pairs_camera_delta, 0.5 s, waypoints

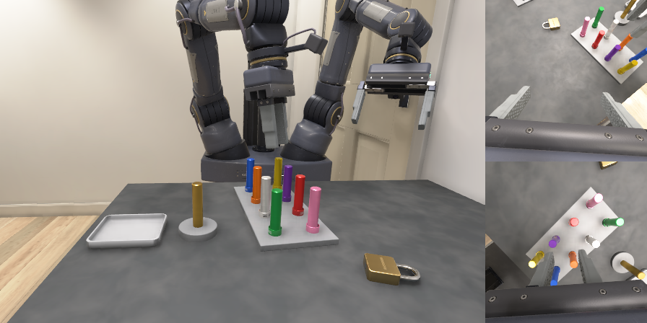R 62 -40 507, 13 98 17, -49 21 -85, 37. L 288 -84 565, -35 91 -25, -82 -17 54, 110. Camera 226, 2 -97 -26

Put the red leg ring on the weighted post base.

R: position x=-25 y=-54 z=+33 rotation rx=+0.2 ry=+0.0 rz=+0.1 grip=+38 | L: position x=+0 y=+0 z=+0 rotation rx=+0.0 ry=+0.0 rz=-0.1
